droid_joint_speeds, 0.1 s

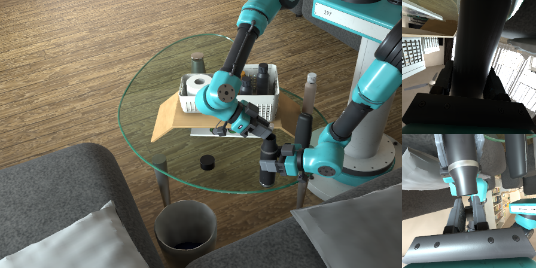R joints -9 92 34 27 88 -128, 680 55 226, -57 59 -57, -71 -70 -1, 16. L joints 12 87 92 -68 -58 -11, 672 62 107, 48 -84 -26, 87 50 0, 51. Camera 1360 697 1031, -43 -62 -66, -79 61 -6

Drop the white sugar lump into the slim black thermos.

[0.00, -0.01, 0.01, 0.00, -0.01, 0.00, 0.40, 0.00, 0.00, 0.00, 0.00, 0.00, 0.00, 0.56]
